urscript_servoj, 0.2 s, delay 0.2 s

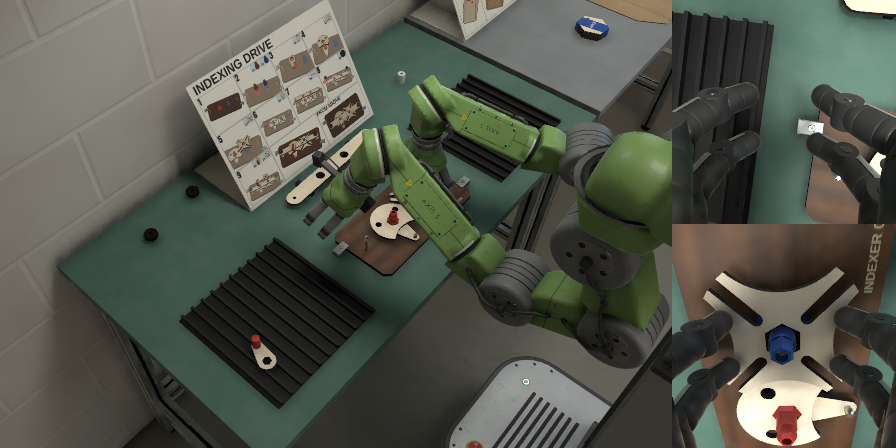R joints -27 -4 74 40 125 141 -27, 490 11 44, 1 0 -100, -100 1 -1, 64, tips 18 -40 147, 18 40 147, -18 40 147, -18 -40 147. L joints 4 -27 85 67 38 -123 133, 546 246 125, 42 10 -90, 12 -99 -6, 33, tips 19 25 146, 18 -24 147, -18 -24 147, -18 24 146. Torso joints 696. Base. Camera -13 846 1114, 42 -47 -78, -75 -66 0
servoj([-0.4717, -0.0765, 1.2968, 0.6981, 2.1814, 2.4638, -0.4728]) # right
rq_move(126) # right
set_thumb([0.018, -0.040, 0.147]) # right
set_index([0.018, 0.040, 0.147]) # right
set_middle([-0.018, 0.040, 0.147]) # right
set_ring([-0.018, -0.040, 0.147]) # right
servoj([0.0613, -0.4644, 1.4767, 1.1635, 0.6666, -2.1454, 2.3291]) # left
rq_move(188) # left
set_thumb([0.019, 0.025, 0.146]) # left
set_index([0.018, -0.024, 0.147]) # left
set_middle([-0.018, -0.024, 0.147]) # left
set_ring([-0.018, 0.024, 0.146]) # left
set_torso([0.696])
set_base([0.000, 0.000, 0.0000])

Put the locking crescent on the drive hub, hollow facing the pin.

servoj([-0.4718, -0.0765, 1.2690, 0.7150, 2.1992, 2.4389, -0.4548]) # right
rq_move(156) # right
set_thumb([0.019, -0.020, 0.143]) # right
set_index([0.018, 0.009, 0.139]) # right
set_middle([-0.018, 0.007, 0.138]) # right
set_ring([-0.018, -0.007, 0.138]) # right
set_thumb([0.019, 0.025, 0.147]) # left
set_base([0.000, 0.000, 0.0002])
